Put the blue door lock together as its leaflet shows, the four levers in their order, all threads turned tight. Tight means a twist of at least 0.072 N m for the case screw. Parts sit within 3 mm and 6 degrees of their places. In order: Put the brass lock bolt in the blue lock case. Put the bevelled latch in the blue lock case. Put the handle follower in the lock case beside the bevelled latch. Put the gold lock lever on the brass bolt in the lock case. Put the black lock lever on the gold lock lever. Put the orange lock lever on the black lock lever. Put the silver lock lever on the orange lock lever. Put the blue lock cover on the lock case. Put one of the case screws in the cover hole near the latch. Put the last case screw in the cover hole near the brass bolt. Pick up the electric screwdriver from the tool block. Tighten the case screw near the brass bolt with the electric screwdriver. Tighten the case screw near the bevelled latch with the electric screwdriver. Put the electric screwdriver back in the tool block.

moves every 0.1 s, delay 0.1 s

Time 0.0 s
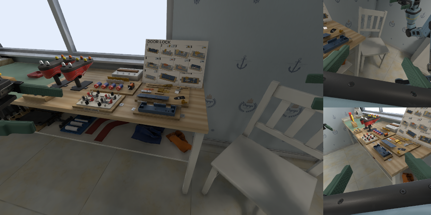C535 R572526311424524560560494580110e630582248 L439533305594526521522499403110e376577244

hold
B502501500
B507505499
B513510497
B521514496
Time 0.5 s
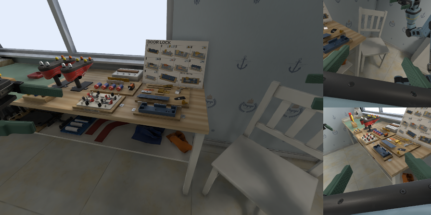C535 R572526311423524560560494580110e630582248 L439532305594526522522500403110e376577243

B527519495
B533523493
B538527492
B543530491
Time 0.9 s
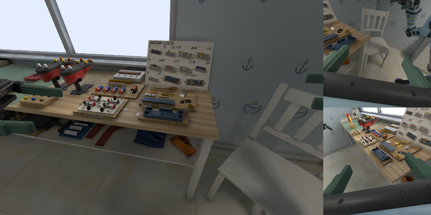C535 R572526311423524560560494580110e631582247 L439532305594526522522500403110e377577242

B547532491
B550534490
B552536490
B554537489
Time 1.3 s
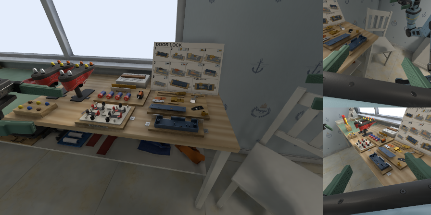C535 R572526311424524560560494580110e632582246 L439533305594526521522499403110e378577241

B554537489
B553537490
B552536490
B550534490
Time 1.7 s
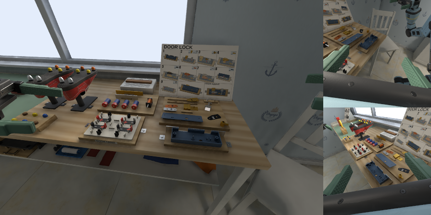C535 R572526311424524560560494580110e632582246 L439533305594526521522499403110e378577241

B547532491
B542530492
B538527492
B533523493
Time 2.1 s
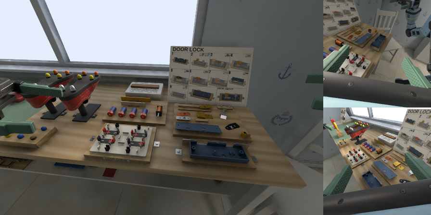C535 R572526311424524560560494580110e632582246 L439533305594526521522499403110e378577241

B527518495
B520514496
B514510497
B507505498
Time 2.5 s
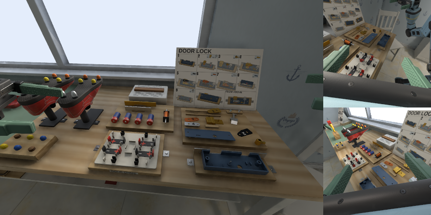C535 R572526311424524560560494580110e630582247 L439533305594526521522499403110e376577243

hold
hold
hold
hold
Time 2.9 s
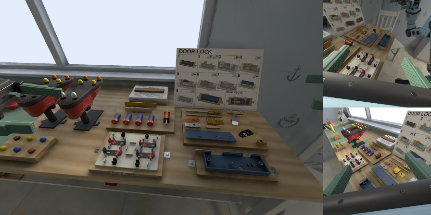C535 R572526311423524560560494580110e629582248 L439532305594526521522499403110e375577244

R499499502500500500497
R496496507
R491491515
R483487527499500498493
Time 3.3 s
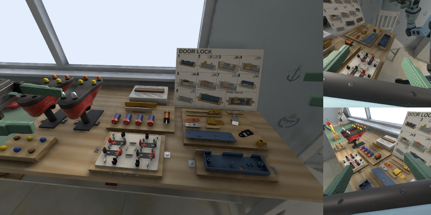C535 R570525313423524560560494580107e630581248 L439533305594526521522499403110e376577244

R478485535499499497484
R477489536499499495500
R479495533498499494500
R481498531498498494491
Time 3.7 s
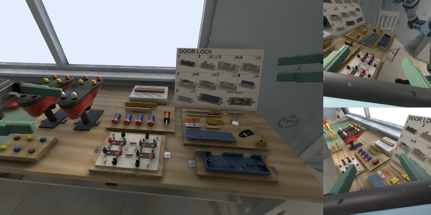C535 R561520327424530558558492581091e637562253 L439533305594526521522499403110e376577244

R483502529498498493500
R484507528498498491500e498416494
R484511527497497490500
R481517528495495489490
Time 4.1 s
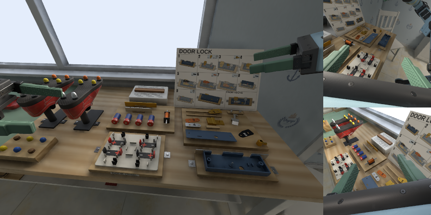C535 R554522339426541553554489583082e640528251 L439533305594526521522499403110e376577244

R481528530494493485500
R481542530492491481492
R484554525490488478500
R488563518489487478494
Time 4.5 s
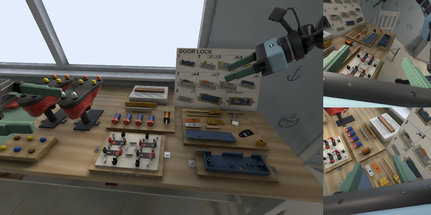C535 R546536351433563539541487590064e627505263 L439533305594526521522499403110e376577244

R494568512489487480500
R498567507489487482497
R501560503490488485500
R502549500492491488500
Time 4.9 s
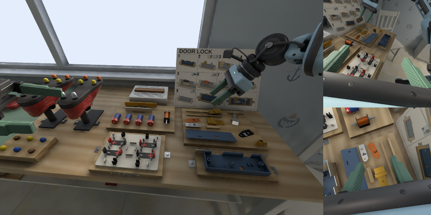C535 R543565356449585515519494598055e612502281 L439533305594526521522499403110e376577244

R502535499495494492500
R502523499497496495500
R501511500
hold
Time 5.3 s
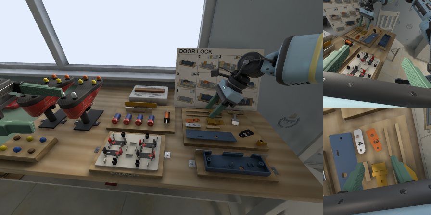C535 R544578356458591504510500600055e604505289 L439533305594526521522499403110e376577244

R501500500500500500500
hold
R500501500500500500492
R499509500
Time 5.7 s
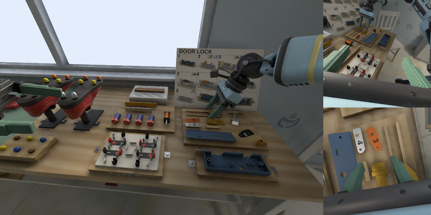C535 R544579356458591504510500600052e604506290 L439533305594526521522499403110e376577244

R498517500500501500500
R499521501
R499519500
R500511500
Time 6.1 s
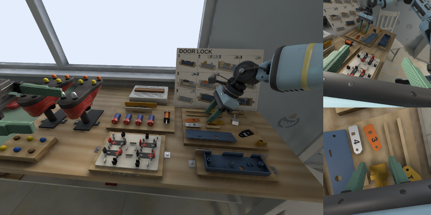C535 R544586356458591504510500599047e604508291 L439533305594526521522499403110e376577244

R500504500500500500497
hold
R500500500500500500493
hold
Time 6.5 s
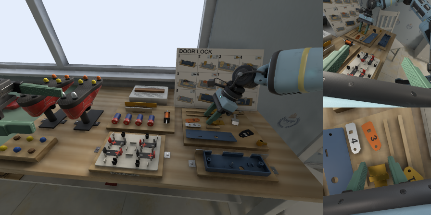C535 R544588356458591504510500599038e603509292 L439533305594526521522499403110e376577244

hold
hold
R500503500
R500506500500500500463
R500506500
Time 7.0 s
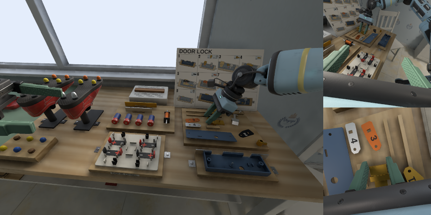C535 R544588356458591505510500599036e603509292 L439533305594526521522499403110e376577244

hold
hold
R500495500
R500485500
R499473500
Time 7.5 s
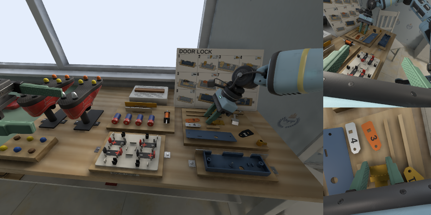C535 R544588356458591504510500599035e603509292 L439533305594526521522499403110e376577244

R500467499
R500464497500503499500
R499466494499509498500
R498478485501519494500
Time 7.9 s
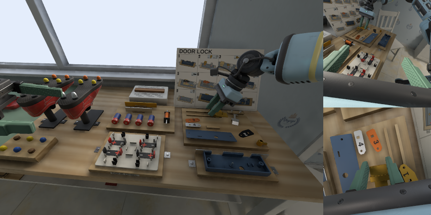C535 R544575355459591505512500599035e604504288 L439533305594526521522499403110e376577244

R498492478503529490500
R499498477503530491500
R500499481503526495500
R500500482504525497500e484473482
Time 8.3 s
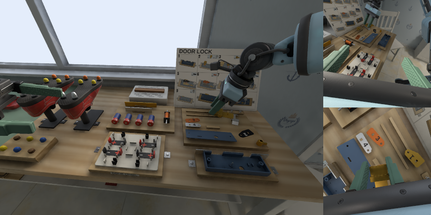C535 R543569348473594520546494589035e599487279 L439533305594526521522499403110e376577244

R499500479503527499500e494483484
R497499476501529502500e500490486
R497500474500530504500e502493488
R496502472499532506500e502494490
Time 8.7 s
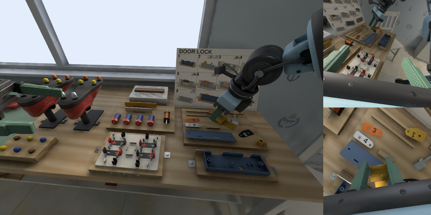C535 R543570338485594532576490564035e595479272 L439533305594526521522499403110e376577244

R496503471499533507500e502495492
R497503472501532505500e501497494
R497502474503530504500e500498497
R498506478504526503500e498501503
